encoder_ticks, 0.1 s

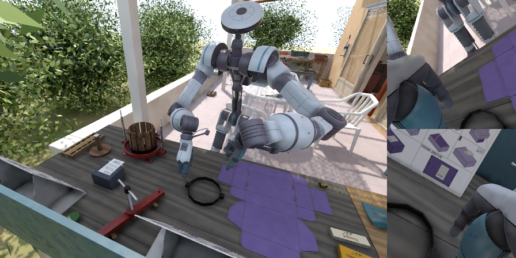R joints 51 10 -53 96 20 -77 37, 672 164 99, -4 8 -100, 93 37 0, 23, tips 22 28 153, 22 88 155, 8 54 93. L joints 63 58 -46 92 111 -100 -115, 601 344 234, 17 -22 -96, 78 63 -1, 23, tips 21 -28 153, 22 -88 155, 9 -54 93. Torso joints 542. Base. Camera 1170 630 743, -65 -57 -49, -67 74 4
2634,2164,1442,3140,2278,1169,2472,23,22,28,153,22,88,155,8,54,93,2768,2709,1520,3098,3314,906,745,23,21,-28,153,22,-88,155,9,-54,93,542,0,0,2048

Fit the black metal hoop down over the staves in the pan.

2626,2165,1442,3134,2272,1183,2473,23,22,28,153,22,89,155,8,54,93,2760,2685,1503,3066,3287,859,632,23,21,-27,153,22,-88,154,9,-54,93,542,0,0,2048
